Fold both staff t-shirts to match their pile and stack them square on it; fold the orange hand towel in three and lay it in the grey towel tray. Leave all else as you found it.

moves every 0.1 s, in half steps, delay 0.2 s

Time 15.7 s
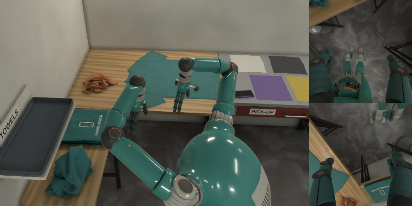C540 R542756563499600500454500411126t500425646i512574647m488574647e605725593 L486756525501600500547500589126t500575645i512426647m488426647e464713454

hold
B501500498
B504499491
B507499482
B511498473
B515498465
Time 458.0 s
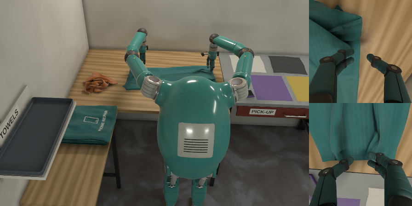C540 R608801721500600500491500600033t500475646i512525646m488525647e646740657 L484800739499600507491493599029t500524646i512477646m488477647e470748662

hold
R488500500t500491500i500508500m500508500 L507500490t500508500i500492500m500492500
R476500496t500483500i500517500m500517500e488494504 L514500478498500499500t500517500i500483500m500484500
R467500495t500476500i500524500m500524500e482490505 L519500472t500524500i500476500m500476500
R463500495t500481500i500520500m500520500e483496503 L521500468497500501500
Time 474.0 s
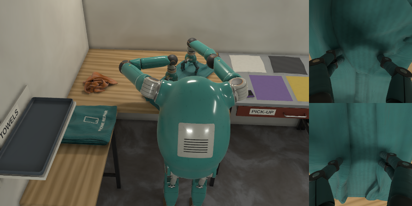C540 R572814730500600500416500554083t500451645i512551647m488550646e599753660 L536815669500600500415500553080t500549646i512452646m488453647e463763658

R506504499498488499500 L530504484500488500500
R504506498498488499500 L530504484500488500500
R504504498498488499500t500499500i500499500 L529504485500488500500i500498500
R505504496498488499500 L532504485500488500500
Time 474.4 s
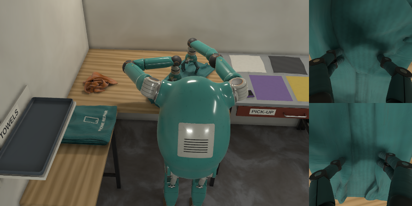C540 R572814729500600500411500546076t500455645i512549646m488547646e602752661 L542815666500600500411500546080t500549646i512453647m488452647e468764660

R504506498498486499500 L532504485502488501500
R504506498498486499500 L532504485502488501500
R503504495498488499500 L532504485499488502500t500499500
R503506495498488499500 L532504485499488502500t500499499
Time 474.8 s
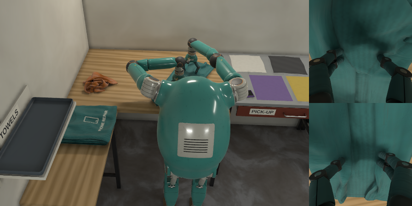C540 R573814729500600500408500539077t500454645i512549646m488547646e603752661 L547815663500600500408500539080t500549646i512452647m488452647e474766662

R503506495498486499500 L532504485500488500500
R503504492498486499500 L532504485500488500500m500499500
R503506492500488500500 L530504487500488500500i500497500
R503506492500488500500 L532504488500488500500i500497499
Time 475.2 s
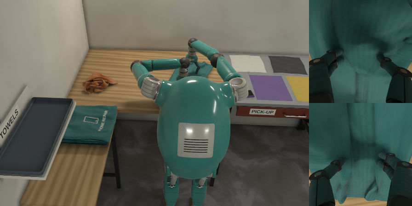C540 R573814729500600500405500530077t500454645i512548646m488547646e606752662 L554815660500600500405500530079t500549645i512452647m488452647e481767664

R503504492498488499500 L533504486502488501500
R503504492498488499500 L530504487501488503500
R503504492498488499500 L529504485499488502500t500500501
R502504489498488499500 L529504485500490500500
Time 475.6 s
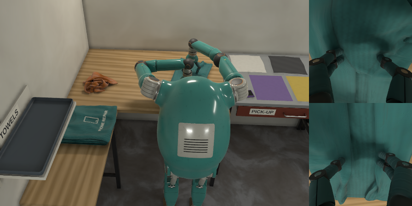C540 R573814727500600500402500522077t500454645i512548646m488547646e610752662 L560815658500600500402500522079t500549645i512452646m488452647e488768665

R500504488498490499500 L528504487500490500500
R502506489498490499500 L528504487500490500500i500498501
R502506489500490500500 L526504486500490500500
R500504488500488500500 L525504488499490502500
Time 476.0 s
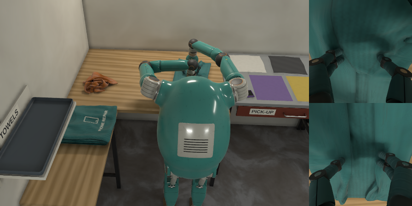C540 R573814726500600500401500514077t500454645i512548646m488547646e614752663 L566815655500600500401500514080t500549646i512452646m488452647e494769666

R500506488498488499500 L525504488499490502500
R499506490498490499500 L525504488500490500500
R499506490498492499500 L524504489500490500500
R499506490499490497500 L521504490500492500500m500499500
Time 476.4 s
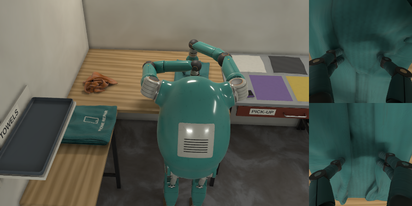C540 R573814723500600500400500506077t500454645i512548646m488546646e617752663 L572815652500600500400500506080t500549646i512452647m488452647e499770666

R502504489499490497500 L521504490500492500500
R502504489498492499500 L521504490499492502500
R499506490498492499500 L520504492501492503500
R498506492500492500500 L517504492502494501500
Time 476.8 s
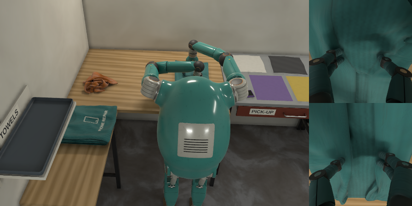C540 R573814722500600500400500500077t500454645i512548646m488546646e619751663 L575815650500600500400500500080t500549646i512452647m488452647e504770666

R500504493 L512504493500496500500
R501504496498498499500
hold
hold
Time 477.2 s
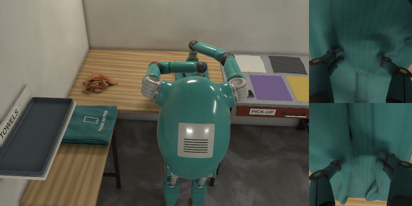C540 R573814720500600500400500496077t500453645i512548646m488546646e621751663 L578815649500600500400500496080t500549646i512452647m488452647e507770666

Lt500500499
hold
L501504498
R500506493 L500504493
R500504486 L502504487t500500501
R502504479 L500504481
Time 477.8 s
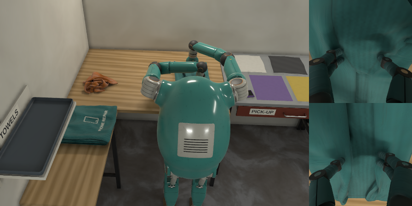C540 R573814720500600500400500496077t500453645i512548646m488546646e621751663 L578815649500600500400500496080t500549645i512452647m488452647e507770666

R500506478 L500504478
R502504479 L500504478
R502504482 L500504481t500501500
R500506488 Li500499500
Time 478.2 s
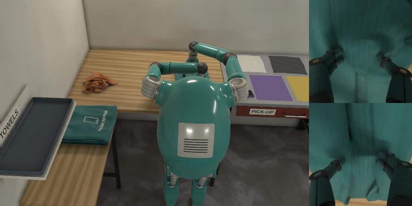C540 R573814716500600500400500496077t500453645i512548646m488546646e625751662 L579815645500600500400500496080t500549646i512451647m488451646e508771665

L499504494
Lm500501500
Li500500499
hold
hold
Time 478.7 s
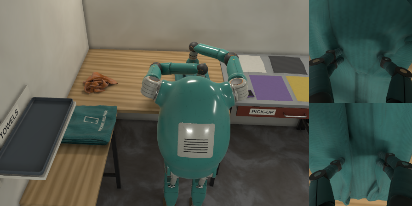C540 R573814715500600500400500496077t500453645i512548646m488546646e626751662 L579815644500600500400500496080t500549646i512451646m488451646e508771665

R501488498t500502500i500499500m500498500 L500488500t500499500i500502500m500502500e501478506
R501472498t500503500i500498500m500497500 L500472500t500496500i500505501m500505500e502452511
R500462500500502500500t500503500 L500464500500498500500t500491500i500508501m500508500e501438513
R500464500500506500500t500498500m500501500 L500462500500494500500t500487499i500511500m500510500e501442510
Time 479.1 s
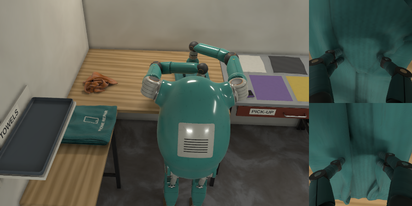C540 R573812715500600499400500496074t500455645i512547646m488545646e626750662 L579813644500600500400500496078t500548646i512452646m488453646e508766666

R503466499501516498500 L496464502500484500500t500502500i500499500m500499500e498458506
R506474499501520498500 L496472502500482500500
Lm500494500
L499498502499496502500
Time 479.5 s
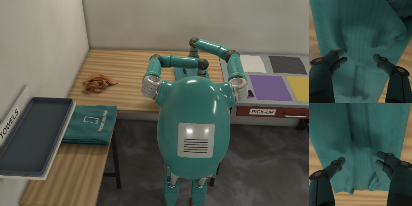C540 R574804715501600500400501507076t500453645i512546646m488546646e627746662 L578805644500600500401500486072t500545646i512456647m488456646e508757668

hold
L500500500
R503498499500502500500 L499498502500498500500
R508496498500510500500 L494496506500490500500
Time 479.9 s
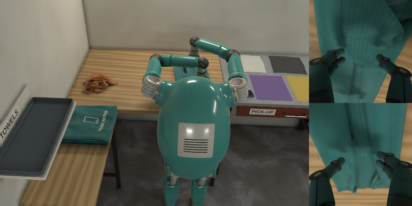C540 R574804715501600500400501507076t500453645i512546646m488546646e627746662 L578805644499600500401499485075t500547646i512454646m488454646e508757668

R514492497500518500500 L490492512500484500500
R519490496500522500500 L486488514500478500500e479476503
R525488495500526500500 L483486515501474498500e473462504
R526486493500530500500 L482484517501470498500e472470503
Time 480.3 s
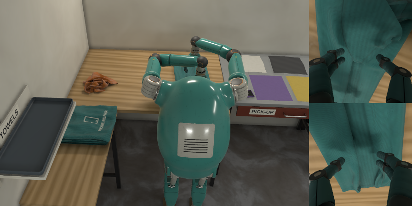C540 R577803714501600500402501518076t500453645i512546646m488546646e630745662 L576803646499600500403499475075t500547646i512454646m488454646e506755668

R526486493500532500500 L481486518500470500500e474486502
R526484493500532500500 L481484521500470500500e476488501
R528486494499530502500 L480484520500470500500
R527486496499530502500 L481484518500470500500
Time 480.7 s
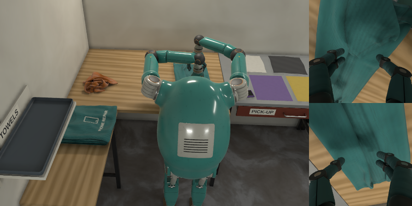C540 R582800713501600500408500540076t500453645i512546646m488546646e636743661 L572800650500600500411500454075t500547646i512454646m488454646e500750669

R523490494500528500500 L482488517498472499500
R520490494500524500500 L485488516498476499500
R517490497500518500500 L488490514500482500500
R511494498498512499500 L496494507500490500500
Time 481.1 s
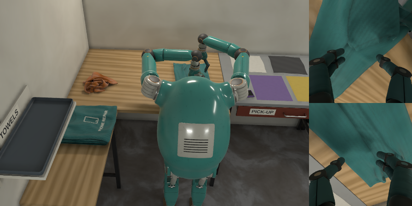C540 R588797712500600500419499559076t500453645i512546646m488546646e641742659 L568797654500600500424500435075t500547646i512454646m488454646e495749668

L499498502
R500500500500500500500
hold
B499500500
B494499500
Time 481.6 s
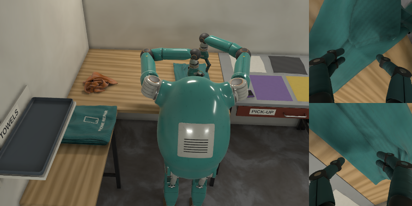C540 R589796711500600500421500562076t500453645i512546646m488546646e642742659 L567796655500600500426500433075t500547646i512454646m488454646e494748668

B486498500
B476497500
R499498494 B466496500
B457494500
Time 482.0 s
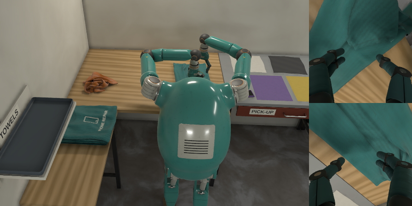C540 R589796704500600500421500562076t500453645i512546646m488546646e643742653 L568796648500600499426500433075t500547646i512454646m488454646e495748663

B450493500
B444493500
B439492499
B435492499
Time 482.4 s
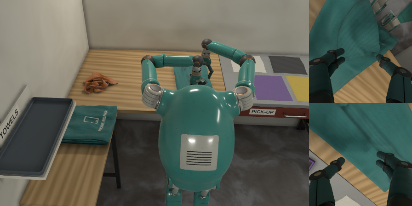C540 R591796685500600500421500562076t500453645i512546646m488546646e644742632 L569796628500600499426500433075t500547646i512454646m488454646e496748642

B432491500
B431491500
B432491500
B434491500
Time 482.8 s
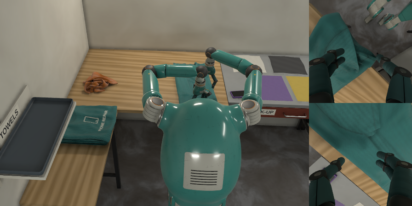C540 R594796652500600500421500562076t500453645i512546646m488546646e647742603 L572796595500600500425500433075t500547646i512454646m488454646e499748613

B437491500
B441492500
B446493500
B453494500
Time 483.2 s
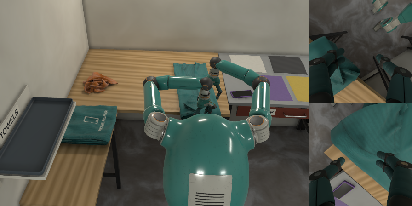C540 R596796628500600500421500562076t500453645i512546646m488546646e649742576 L574796571500600500425500433075t500547646i512454646m488454646e501748585

B462495499
B471496499
B480498500
B489499501
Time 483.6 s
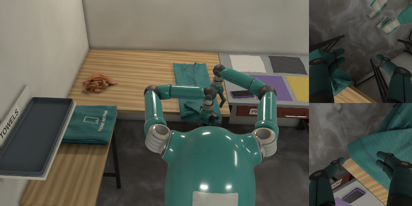C540 R597796610500600500422500562076t500453645i512546646m488546646e651742558 L576796554500600500425500433075t500547646i512454646m488454646e503748568

hold
hold
hold
hold
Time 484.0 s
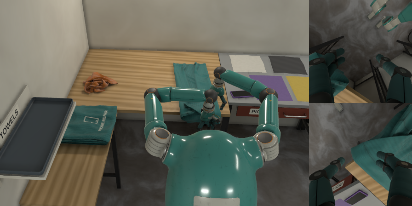C540 R597796608500600500421500562076t500453645i512546646m488546646e651742555 L576796551500600500425500433075t500547646i512454646m488454646e503748565

hold
hold
hold
R502500494504506501500t500496500i500504500m500504500 L494500508504494498500t500504500i500496500m500496500
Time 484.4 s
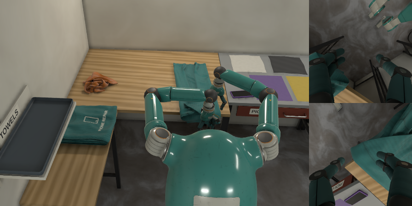C540 R597796608500600500421500562076t500453645i512546646m488546646e651742555 L576796551500600500425500433075t500547646i512454646m488454646e503748565

R503500485508512503500t500487500i500512500m500513500 L489500517508488498500t500512500i500487500m500487500
R503500481511516502500t500484500i500517500m500517500 L486500522509486497500t500514500i500483500m500483500
R502500479511516502500 L485502523509486497500t500513500m500487500
R502500479511518502500t500492500 L483502525512484496500
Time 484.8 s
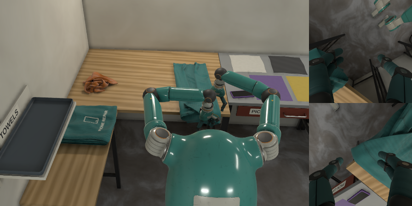C540 R598796605499600506427495569101t500440646i512559647m488559647e655741554 L573796555502600505431505428100t500558646i512441647m488441647e500748565

R503500478512518503500 L483504525512482496500
R504502476512520503500 L482504527514482497500
R503502478512520503500t500501500 L482504527515482495500
R503502478514522504500t500501500 L482504527515480495500
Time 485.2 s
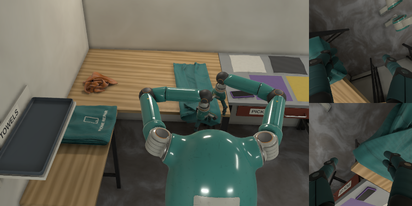C540 R598797600498599516438487577111t500435646i512563646m488563646e662741551 L570797561503599515441514420109t500564646i512437647m488438647e495748564

R503502478514522504500 L482506527515480495500
R504502476514522504500 L482508527515478495500
R503504478515524503500 L482510527516478494500
R502504479517526504500 L483510525516478494500
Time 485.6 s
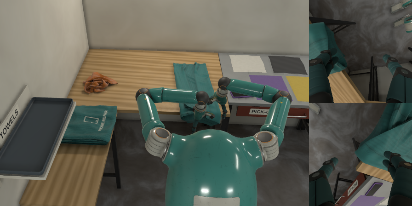C540 R599797597499597525450477584110t500436645i512563646m488563646e667741548 L566798566504597525453524415109t500564646i512437647m488438647e491748563

R502504479517524504500e513494492 L483508525516478494500
R503506481518522505500 L485510526519480493500
R505508482522520507500 L485512526522484493500
R503512481525518509500 L485516523524486492500
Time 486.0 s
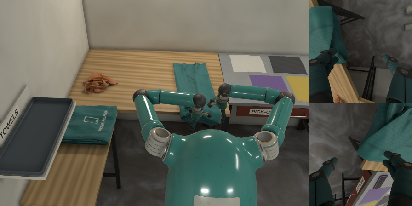C540 R599798593501592538466464587110t500436645i512563646m488563646e670740546 L563800572503593538469537412109t500564646i512437647m488438647e487750562

R503514481525516509500 L486516524525488490500
R503518481525516509500 L487520523525490490500
R505522482525516509500 L487520523527490492500
R504524483527514510500 L487522520527490492500e491520496
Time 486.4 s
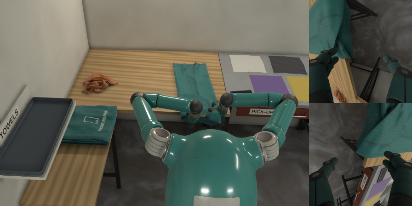C540 R600801589501582557482444581110t500436645i512563646m488563646e673744544 L560804578505582557481556420109t500564646i512437647m488438647e484754561

R503524485527514510500 L490522519525490490500
R502526487525516509500 L491524518523490491500
R501526491525516509500 L490524515524490492500
R501526496525512509500e491540503 L491524513524492492500
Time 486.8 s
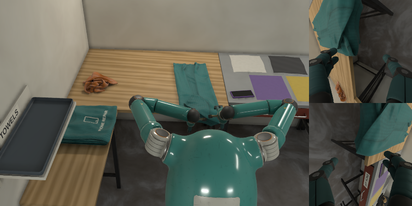C540 R601805586502571570494430571110t500436646i512563646m488563646e674752544 L557808582505572570490570429109t500564646i512437647m488438647e482759560

R501526496524510507500e488540504 L492524512526494493500
R499524497527506503500e486544503 L492524509527496496500
R499526497527502499500e487546501 L493524507527498496500
R501526498527500499500e488542500 L496524507526500498500
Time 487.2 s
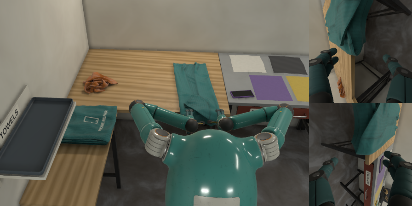C540 R601810586504557582503418557110t500436646i512563646m488563646e671761545 L555813585504557582497582443109t500564646i512437647m488438647e483766559

R500526500527500499500 L494524506527500499500
R500526500524500499500 L494522506524500499500
R498524499523500498500 L495522504523500498500
R499524497523500498500 L497522505523500498500e512522496
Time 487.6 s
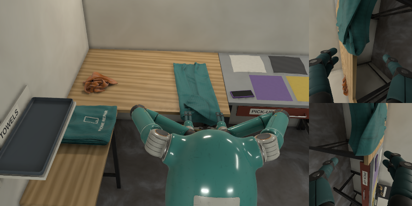C540 R601816586505538592502408538110t500436646i512563646m488563646e669771545 L554818587505538592498592462109t500564646i512437647m488438647e484773558

R499524497520500499500 L496522502522500500500
R500522500518500498500 L498518503520500499500
R500520500517500499500 L496518502516500498500
R500512500 L497512501510500499500
